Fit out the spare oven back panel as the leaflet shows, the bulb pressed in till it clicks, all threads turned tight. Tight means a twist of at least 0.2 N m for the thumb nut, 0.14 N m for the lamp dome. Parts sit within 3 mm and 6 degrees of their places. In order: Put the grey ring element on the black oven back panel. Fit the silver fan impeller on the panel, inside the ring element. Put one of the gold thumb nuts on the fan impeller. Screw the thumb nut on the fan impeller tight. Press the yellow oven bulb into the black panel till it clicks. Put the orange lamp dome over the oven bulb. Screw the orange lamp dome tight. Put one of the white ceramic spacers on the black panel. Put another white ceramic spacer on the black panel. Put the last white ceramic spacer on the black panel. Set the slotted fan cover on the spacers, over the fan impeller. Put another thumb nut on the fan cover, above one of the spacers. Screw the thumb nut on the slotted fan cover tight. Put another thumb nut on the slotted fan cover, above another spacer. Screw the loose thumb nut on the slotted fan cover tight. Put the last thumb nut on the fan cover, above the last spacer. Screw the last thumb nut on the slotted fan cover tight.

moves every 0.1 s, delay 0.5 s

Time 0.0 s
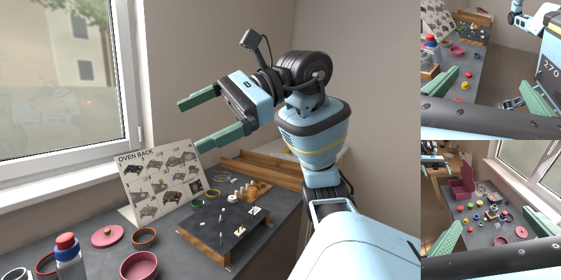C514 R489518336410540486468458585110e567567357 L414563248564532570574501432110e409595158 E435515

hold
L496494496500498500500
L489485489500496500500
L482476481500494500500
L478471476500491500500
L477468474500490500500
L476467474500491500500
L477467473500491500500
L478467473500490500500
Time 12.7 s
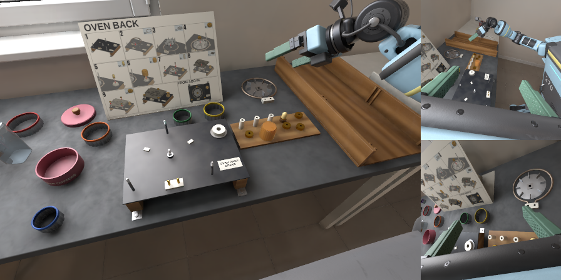C548 R549574384445565553583538541110e618562292 L428520309592532523524500403110e374562248 E486549

R502522511500504493500e491492508
R503520511501504493500e492492507
R505517510501503492500e492491507
R507514509501503493500e493492506
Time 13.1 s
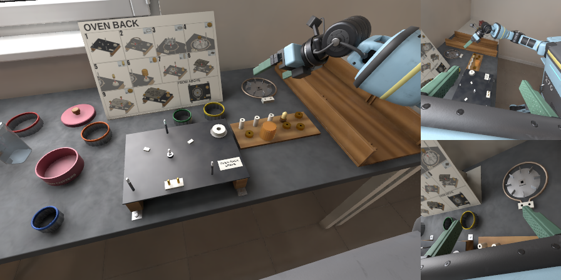C548 R547587391456572554589530533110e613560297 L428520309592532523524500403110e374562248 E486549

R507512509501503494500e493493505
R507511508502502494500e495494503
R507509507502502494500e494494505
R508508507502502494500e495494504
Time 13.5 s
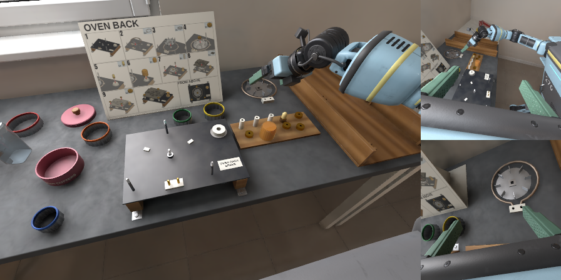C548 R548596395467576556594520528110e609556301 L428520309592532523524500403110e374562248 E486549

R507505507502502495500e496494502
R507504505501501496500e497495502
R506502504501501497500e497496503
R504502503501501498500e498498502
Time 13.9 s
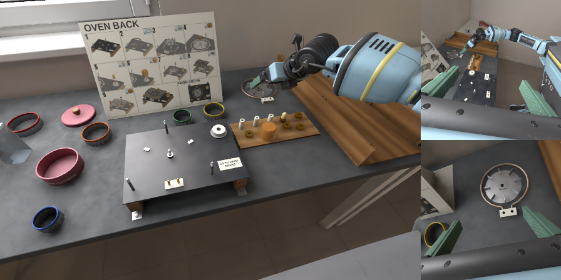C548 R551602399477577559596510525110e606553303 L428520309592532523524500403110e374562248 E486549

R502500503501501499500e498498501
R502502501
R501501500500500499500
hold
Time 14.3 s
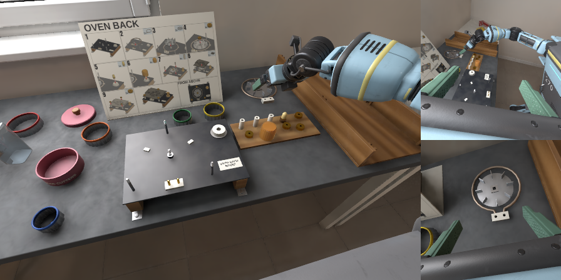C548 R554604402483577561597503523110e604551305 L428520309592532523524500403110e374562248 E486549

hold
hold
R500508500500500500472
R499516500500500500460
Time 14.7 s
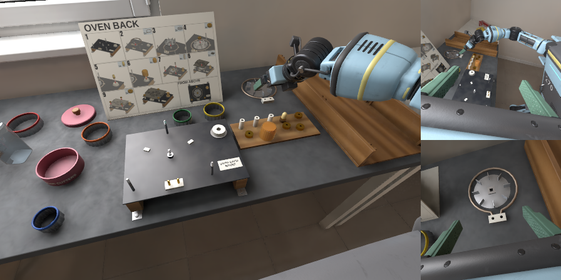C548 R555605403486577562598501521110e604550305 L428520309592532523524500403110e374562248 E486549

R500518500500500500460
R500515501500500500473
R500509500
hold
hold
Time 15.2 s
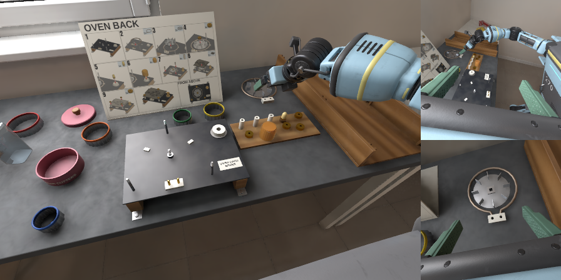C548 R555606403486577562598500522102e604551305 L428520309592532523524500403110e374563248 E486549

hold
R502507506500501500500
R504513511500502501500
R503516509500502501500
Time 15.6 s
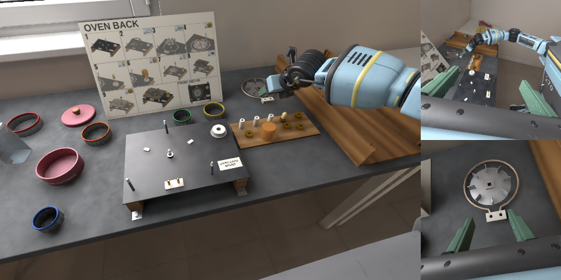C548 R555612403486577562598500522060e602553305 L428520309592532523524500403110e374562248 E486549

R502515505
R501515502
R500513501
R500508500
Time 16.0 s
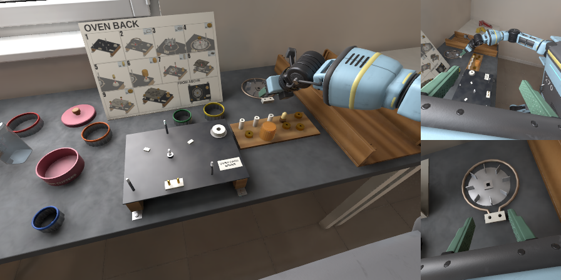C548 R556614405487577562598500521060e602554306 L428520309592532523524500403110e374562248 E486549

hold
hold
R500500500500500500460
R500500500500500500460
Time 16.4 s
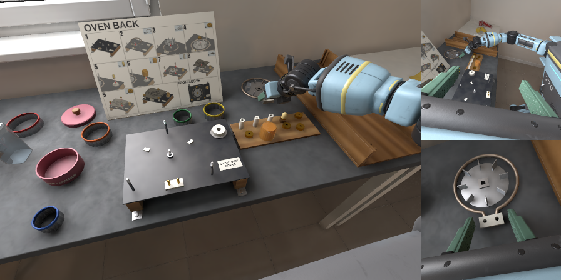C548 R557621407487577562598501519060e598558307 L428520309592532523524500403110e374562248 E486549

R500500500500500500460
R500500500500500500460
R500500500500500500490
R500500500500500500490
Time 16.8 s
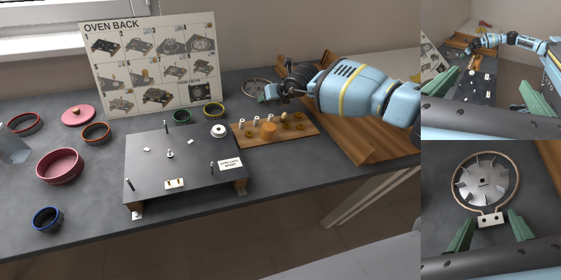C548 R557622407487577562598500519060e598559307 L428520309592532523524500403110e374562248 E486549

R500500500500500500490
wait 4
R499485499
R497470496
R488466483e514480496
R477474468
R471479461
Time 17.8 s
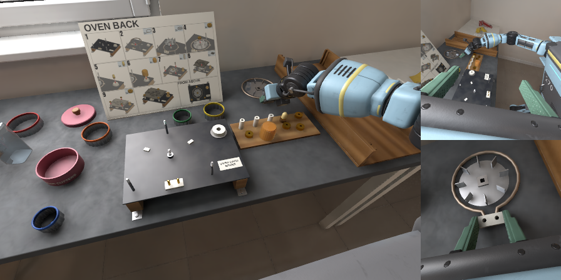C548 R557622407487577562598500519043e598559307 L428520309592532523524500403110e374562248 E486549

R470483460500499500500
R469485459
R469485459
R469485459500499500500e499492501
